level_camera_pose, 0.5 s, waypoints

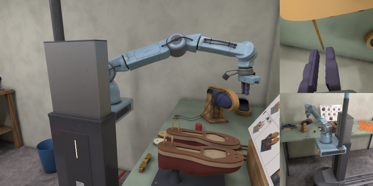R 513 228 901, 8 100 1, -13 0 99, 12. Base. Camera 1222, -1 24 97, 100 2 0
R628557475508600501487500599012 B500500500

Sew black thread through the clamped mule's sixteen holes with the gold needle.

R616556474503600500487501599012
